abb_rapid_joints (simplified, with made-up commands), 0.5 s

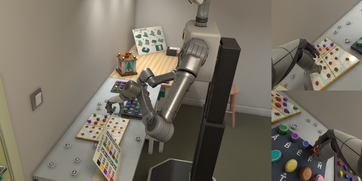R joints -1 30 -45 116 -10 -69 55, 457 -186 54, 0 0 -100, 100 0 0, 21, tips 15 32 134, 25 70 135, 6 69 135, -11 46 60. L joints 17 43 -57 127 4 -76 62, 485 157 141, 1 -1 -100, -98 18 -1, 37, tips 14 -24 134, 26 -78 135, 7 -78 135, -11 -44 71. Torso joints 877. Base. Camera 159 1407 990, 14 -87 -47, -98 -19 4
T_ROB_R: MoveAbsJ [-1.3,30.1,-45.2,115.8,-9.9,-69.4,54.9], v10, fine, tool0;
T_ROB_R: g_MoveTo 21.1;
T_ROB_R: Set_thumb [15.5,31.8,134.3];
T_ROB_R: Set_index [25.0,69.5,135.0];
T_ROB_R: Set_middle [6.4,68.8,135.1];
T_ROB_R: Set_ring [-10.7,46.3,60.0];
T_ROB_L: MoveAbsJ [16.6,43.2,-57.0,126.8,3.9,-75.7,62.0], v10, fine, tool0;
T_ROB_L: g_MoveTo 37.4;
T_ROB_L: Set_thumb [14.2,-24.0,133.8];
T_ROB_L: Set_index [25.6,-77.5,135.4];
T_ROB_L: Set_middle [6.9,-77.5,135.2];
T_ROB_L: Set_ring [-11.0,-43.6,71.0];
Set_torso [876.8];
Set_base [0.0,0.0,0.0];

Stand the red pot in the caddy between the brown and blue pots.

T_ROB_R: MoveAbsJ [-1.5,29.9,-45.3,114.8,-10.3,-68.3,55.2], v20, fine, tool0;
T_ROB_R: g_MoveTo 24.7;
T_ROB_R: Set_thumb [15.3,30.8,133.3];
T_ROB_R: Set_index [25.8,71.2,135.1];
T_ROB_R: Set_middle [6.4,70.5,135.0];
T_ROB_R: Set_ring [-10.7,45.5,60.6];
T_ROB_L: Set_thumb [14.2,-23.6,133.8];
T_ROB_L: Set_index [25.6,-77.7,135.4];
T_ROB_L: Set_middle [6.9,-78.0,135.2];
T_ROB_L: Set_ring [-11.0,-43.6,71.1];
